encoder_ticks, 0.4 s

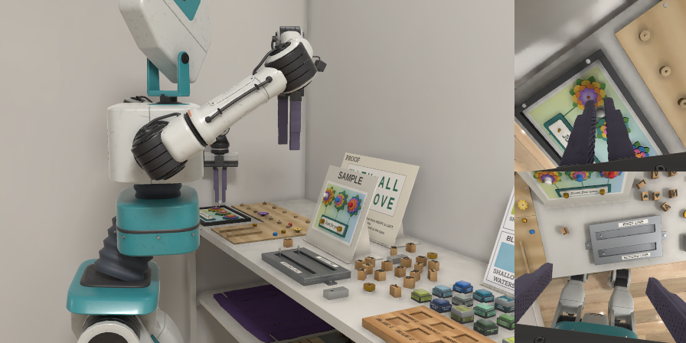R joints 122 6 -83 82 -59 103 -99, 371 31 305, 0 0 -100, 0 -100 0, 128. L joints 65 112 -77 101 97 -78 70, 251 610 46, 0 0 -100, 99 -16 0, 13. Torso joints 299. Base. Camera 59 -1370 448, 16 98 -15, 99 -16 0
3441,2115,1099,2979,1380,3220,927,128,2787,3318,1175,3192,3156,1157,2842,13,299,0,0,2048

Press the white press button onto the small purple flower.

3440,2116,1098,2978,1379,3220,926,128,2786,3333,1146,3173,3159,1182,2858,0,298,0,0,2048
